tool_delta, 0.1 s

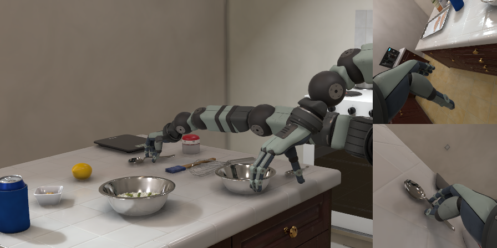R -128 514 2000, -28 94 20, -57 -33 76, 7, tips 13 24 105, 18 55 105, 4 34 92, -10 55 102. L 169 352 1157, 0 100 0, 95 0 31, 81, tips 13 10 103, 18 -89 104, 3 -89 105, -11 -90 102. Camera 531, 0 20 98, 100 2 0

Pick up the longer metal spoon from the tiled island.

R499490498508499500501t500500500i500500500m500500500r500499500 L500500500500500500500
